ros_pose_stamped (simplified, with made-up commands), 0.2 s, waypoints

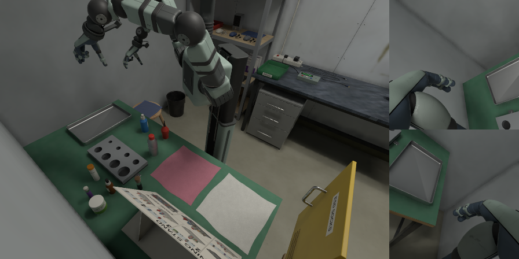R 344 -429 245, -7 9 -99, 99 8 -6, 81, tips 13 -11 103, 20 89 104, 5 90 105, -9 34 56. L 523 14 477, 0 0 -100, -82 57 0, 81, tips 13 11 103, 20 -89 104, 5 -89 105, -8 -34 55. Base. Camera 435 806 801, -30 -67 -68, -93 37 4
right_pose: {position: {x: 0.3435, y: -0.4295, z: 0.2446}, orientation: {x: -0.676, y: -0.734, z: -0.009, w: 0.055}}
right_gripper: {position: 0.0806}
right_thumb: {thumb_x: 0.0126, thumb_y: -0.0106, thumb_z: 0.1032}
right_index: {index_x: 0.0199, index_y: 0.0889, index_z: 0.1043}
right_middle: {middle_x: 0.0052, middle_y: 0.0896, middle_z: 0.1053}
right_ring: {ring_x: -0.0087, ring_y: 0.0337, ring_z: 0.0559}
left_pose: {position: {x: 0.5233, y: 0.0143, z: 0.4767}, orientation: {x: -0.464, y: 0.886, z: 0.000, w: 0.002}}
left_gripper: {position: 0.0806}
left_thumb: {thumb_x: 0.0126, thumb_y: 0.0106, thumb_z: 0.1032}
left_index: {index_x: 0.0199, index_y: -0.0889, index_z: 0.1043}
left_middle: {middle_x: 0.0053, middle_y: -0.0895, middle_z: 0.1053}
left_ring: {ring_x: -0.0084, ring_y: -0.0340, ring_z: 0.0555}
base: {forward: 0.0000, left: 0.0000, turn_left: 0.000}

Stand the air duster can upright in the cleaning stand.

right_pose: {position: {x: 0.3613, y: -0.3976, z: 0.2188}, orientation: {x: -0.651, y: -0.753, z: -0.020, w: 0.094}}
right_thumb: {thumb_x: 0.0125, thumb_y: -0.0103, thumb_z: 0.1033}
right_index: {index_x: 0.0200, index_y: 0.0889, index_z: 0.1043}
right_middle: {middle_x: 0.0053, middle_y: 0.0896, middle_z: 0.1053}
right_ring: {ring_x: -0.0088, ring_y: 0.0337, ring_z: 0.0558}
left_pose: {position: {x: 0.5237, y: 0.0143, z: 0.4765}, orientation: {x: -0.464, y: 0.886, z: 0.000, w: 0.001}}
left_thumb: {thumb_x: 0.0126, thumb_y: 0.0103, thumb_z: 0.1033}
left_index: {index_x: 0.0200, index_y: -0.0889, index_z: 0.1043}
left_middle: {middle_x: 0.0049, middle_y: -0.0895, middle_z: 0.1053}
left_ring: {ring_x: -0.0088, ring_y: -0.0341, ring_z: 0.0553}
base: {forward: -0.0001, left: 0.0000, turn_left: 0.000}
